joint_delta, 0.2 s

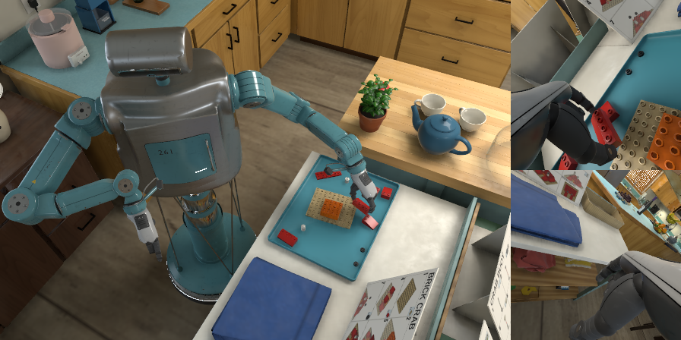R joints 71 45 -90 144 -151 92 -93, 352 -122 983, 0 0 -100, 99 16 0, 54, tips 15 0 124, 16 95 125, 6 43 74. L joints -28 31 42 113 37 -64 11, 288 566 882, 0 1 -100, -87 -50 0, 38, tips 15 -12 124, 15 -85 125, 6 -45 63. Torso joints 366. Base. Camera 1050 115 2130, -62 8 -78, 19 98 -6

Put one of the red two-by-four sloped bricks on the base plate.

R500500500500500500500501t500500500i500500500m500500500 L449545507481645550348485t501484498i501516499m500500500 B500500500
